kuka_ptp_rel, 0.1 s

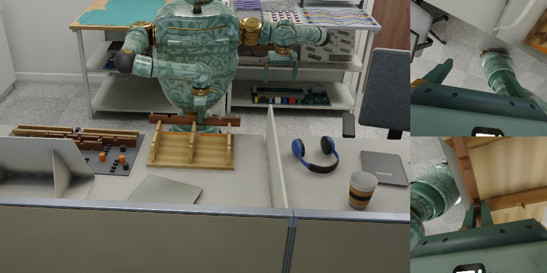R joints 103 17 -102 111 -121 94 -13, 411 -20 102, 0 0 -100, 98 -18 0, 12. L joints 77 81 -45 140 153 -134 109, 333 327 234, 0 0 -100, 0 -100 0, 110. Torso joints 239. Base. Camera 2011 -216 1007, -84 11 -52, 13 99 1

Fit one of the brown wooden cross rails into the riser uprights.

R: PTP_REL {A1 -0.39, A2 -0.17, A3 -0.27, A4 -0.28, A5 -0.31, A6 -0.30, A7 0.11}
R: GRIP(0.0)
L: PTP_REL {A1 -0.05, A2 0.04, A3 0.02, A4 -0.02, A5 -0.05, A6 0.05, A7 -0.10}
